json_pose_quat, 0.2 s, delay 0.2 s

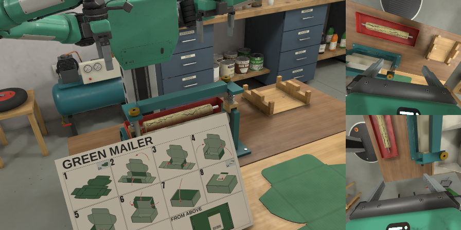R 520 -230 1140, 1 -1 -100, 100 3 1, 110. L 490 162 1141, 1 0 -100, -9 100 0, 110. Base. Camera 1369 -317 1420, -82 28 -51, 36 93 -8
{"right": {"position": [0.520, -0.230, 1.140], "rotation": [0.004, 0.698, 0.716, 0.000], "gripper": 0.110}, "left": {"position": [0.490, 0.162, 1.141], "rotation": [0.004, -0.043, 0.999, 0.001], "gripper": 0.110}, "base": [0.000, 0.000, 0.000]}

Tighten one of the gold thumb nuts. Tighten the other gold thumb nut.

{"right": {"position": [0.486, -0.237, 1.141], "rotation": [0.000, 0.669, 0.743, -0.003]}, "left": {"position": [0.483, 0.162, 1.141], "rotation": [0.002, -0.053, 0.999, 0.001]}}
